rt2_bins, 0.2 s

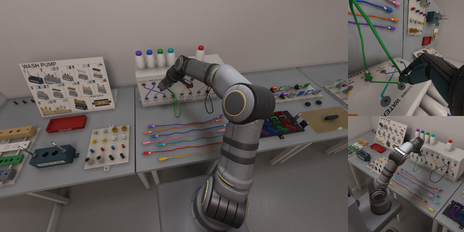R 606 87 185, 69 -12 -72, -19 92 -34, 0, tips 11 30 106, 14 44 106, 6 37 57. Base. Head -10 51. Camera 15 146 675, 62 -11 -78, -17 -98 0

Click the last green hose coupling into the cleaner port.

0 130 127 129 128 128 128 255 128 128 128 128 128 128 128 128 128 128 128 128 128 128
